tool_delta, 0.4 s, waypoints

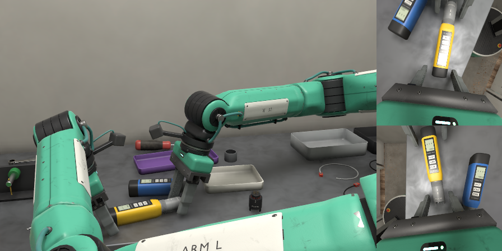R -28 449 762, -30 95 -13, -38 1 93, 48. L -169 453 706, 32 94 13, 37 0 -93, 62. Camera 469, 0 34 94, 100 1 0

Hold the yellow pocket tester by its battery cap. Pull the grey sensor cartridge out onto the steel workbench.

R500500501500500501453 L500500500500500501439
